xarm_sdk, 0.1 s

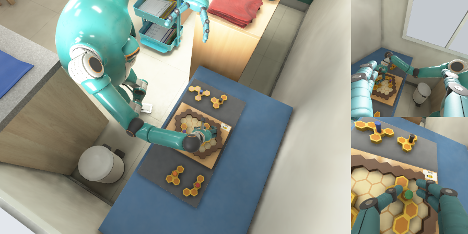R 589 -298 71, 31 58 -75, 95 -12 30, 26, tips 0 -22 145, 12 21 146, -12 21 147. L 425 -73 460, -16 -94 -29, -98 11 19, 126, tips 0 75 145, 12 -74 147, -12 -74 147. Base. Camera 491 -636 1017, -7 36 -93, 98 19 0
right.set_servo_cartesian([589.3, -297.9, 71.0, 158.0, -35.9, 96.0])
right.set_gripper_position(177)
right.move_thumb(0.0, -22.2, 145.3)
right.move_index(11.5, 21.1, 146.4)
right.move_middle(-11.5, 21.2, 146.7)
left.set_servo_cartesian([425.0, -72.7, 460.3, 146.8, -69.7, -65.0])
left.set_gripper_position(850)
left.move_thumb(0.0, 75.1, 145.4)
left.move_index(11.5, -74.1, 146.5)
left.move_middle(-11.5, -74.1, 146.5)
base.move(0.0, 0.0, 0.0)

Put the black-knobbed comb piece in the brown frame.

right.set_servo_cartesian([597.4, -265.4, 81.8, 158.1, -36.4, 97.3])
right.set_gripper_position(182)
right.move_thumb(0.0, -22.7, 146.0)
right.move_index(11.5, 21.4, 146.1)
right.move_middle(-11.5, 21.9, 146.7)
left.set_servo_cartesian([425.1, -72.5, 460.2, 146.7, -69.7, -65.0])
base.move(0.0, 0.1, 0.0)
